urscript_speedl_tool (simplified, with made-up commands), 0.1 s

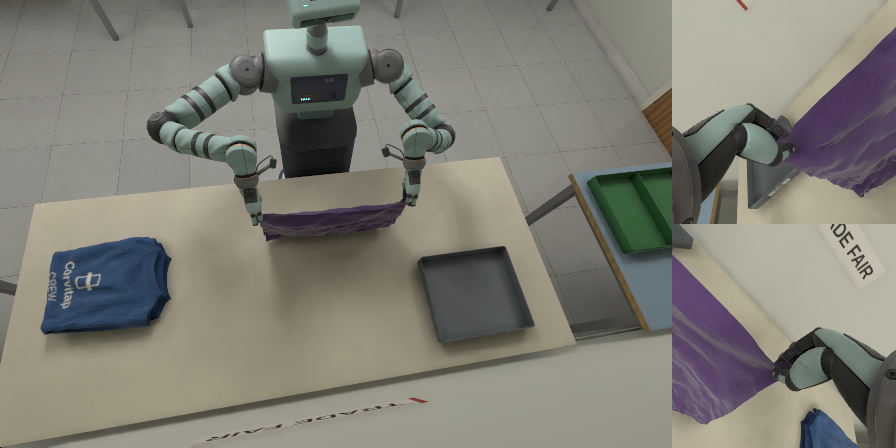R -170 910 411, 1 100 -7, 16 -7 -98, 0, tips 13 36 102, 17 46 104, 4 45 104. L 273 908 482, 1 100 -8, -16 8 98, 0, tips 13 -37 102, 17 -45 104, 4 -44 104. Base. Camera 1202, 6 92 40, 100 -6 0

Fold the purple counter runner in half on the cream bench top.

right: speedl(in_tool([0.004, 0.070, 0.053, 0.13, 0.02, -0.01]), a=5)
right: rq_move(255)
right: set_thumb([0.000, 0.000, 0.000])
right: set_index([0.000, 0.000, 0.000])
right: set_middle([0.000, 0.000, 0.000])
left: speedl(in_tool([0.002, -0.070, 0.053, -0.15, 0.03, 0.00]), a=5)
left: rq_move(255)
left: set_thumb([0.000, 0.000, 0.000])
left: set_index([0.000, 0.000, 0.000])
left: set_middle([0.000, 0.000, 0.000])
set_base([0.000, 0.000, 0.00])
